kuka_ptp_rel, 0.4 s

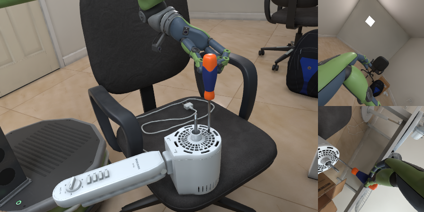R joints 93 60 25 114 29 -97 -110, 63 -773 770, -86 -48 -17, 51 -83 -24, 21, tips 27 49 145, 24 87 145, 6 82 147. L joints -21 52 0 139 -4 -83 56, 533 -87 1014, 38 -88 -27, -92 -36 -12, 118, tips 15 27 141, 23 -110 144, 6 -110 144. Torso joints 525. Camera -432 -980 987, 72 47 -52, 50 -86 -10

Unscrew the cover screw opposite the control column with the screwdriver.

R: PTP_REL {A1 0.03, A2 -0.34, A3 -4.38, A4 3.18, A5 -8.95, A6 0.59, A7 1.97}
R: GRIP(5.6)
L: PTP_REL {A1 -0.03, A2 0.00, A3 0.02, A4 -0.02, A5 0.06, A6 0.03, A7 -0.02}
